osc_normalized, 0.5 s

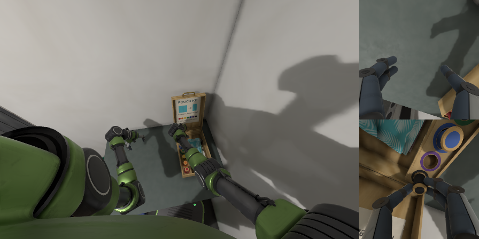R 580 120 115, 15 12 -98, -84 54 -6, 20, tips 0 -20 145, 12 18 146, -12 18 147. L 406 406 167, 0 0 -100, 73 -68 0, 89, tips 0 53 146, 12 -53 147, -12 -52 147. Base. Camera 104 18 1016, 56 12 -82, 22 -98 0

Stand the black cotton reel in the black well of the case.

[0.002, -0.001, -0.054, 0.000, 0.000, 0.000, 0.91, 0.000, 0.000, 0.000, 0.000, 0.000, 0.000, 0.000, 0.000, 0.000, 0.000, 0.000, 0.000, 0.000, 0.000, 0.000, -0.42, 0.000, 0.000, 0.000, 0.000, 0.000, 0.000, 0.000, 0.000, 0.000, 0.000, 0.000, 0.000]
